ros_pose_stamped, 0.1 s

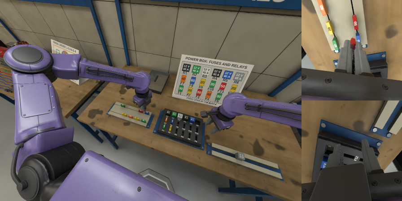R 468 -168 96, 1 1 -100, -84 -55 -1, 38. L 442 208 104, 0 1 -100, 94 -34 0, 8. Base. Head 22 51. Camera 120 28 623, 58 24 -78, 38 -92 0
right_pose: {position: {x: 0.4684, y: -0.1685, z: 0.0955}, orientation: {x: -0.880, y: 0.476, z: -0.003, w: 0.005}}
right_gripper: {position: 0.0378}
left_pose: {position: {x: 0.4418, y: 0.2079, z: 0.1039}, orientation: {x: -0.819, y: -0.573, z: -0.003, w: 0.003}}
left_gripper: {position: 0.0077}
base: {forward: 0.0000, left: 0.0000, turn_left: 0.000}
head: {pan: 0.392, tilt: 0.888}

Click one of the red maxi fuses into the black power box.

right_pose: {position: {x: 0.4410, y: -0.2351, z: 0.0944}, orientation: {x: -0.959, y: 0.282, z: 0.001, w: 0.002}}
left_pose: {position: {x: 0.4291, y: 0.1345, z: 0.1048}, orientation: {x: -0.917, y: -0.399, z: 0.001, w: -0.001}}
left_gripper: {position: 0.0000}
